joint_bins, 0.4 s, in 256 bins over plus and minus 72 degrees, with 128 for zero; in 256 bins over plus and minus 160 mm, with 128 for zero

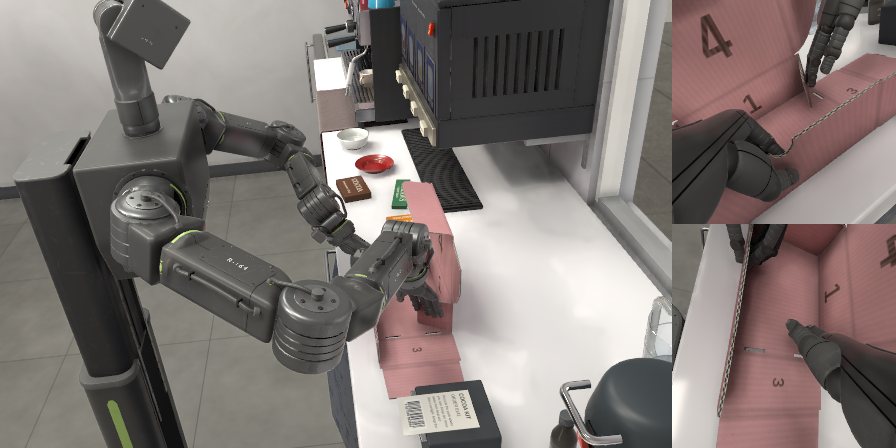R joints 76 45 -91 105 76 -70 7, 464 -151 952, -25 -34 -91, 53 74 -42, 24, tips 47 87 63, 23 120 82, 3 128 87, -15 119 85, -33 100 75. L joints 53 41 -85 124 22 -62 87, 421 18 923, -5 -34 -94, -98 18 -1, 0, tips 13 -35 103, 14 -44 104, 4 -44 104, -10 -42 102, -24 -43 92. Torso joints 798. Base. Camera 315 -1042 1725, 4 86 -51, 99 -10 -8

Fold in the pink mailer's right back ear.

131 118 124 119 131 130 123 80 128 128 128 127 128 128 128 128 128 128 128 128 128 128 128 128 128 128 128 128 128 128 0 127 128 128 129 129 127 128 128 128 128 128 128 128 128 128 129 128 128 128
